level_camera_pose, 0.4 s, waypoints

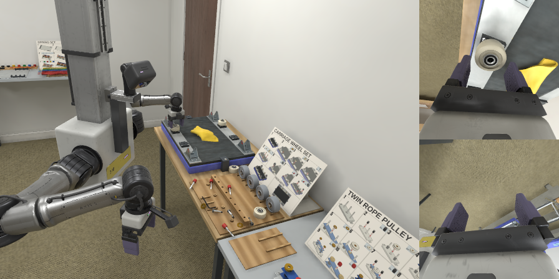R -148 617 590, 0 100 0, -23 0 -97, 94. L -164 808 1733, 0 100 1, 84 0 54, 67. Base. Camera 932, 3 46 89, 100 -7 0
R463654397500600500477500403094 L459702683500600501584500554067 B500500500

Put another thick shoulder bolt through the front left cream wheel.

R463654398 L463697678500600500584500554067
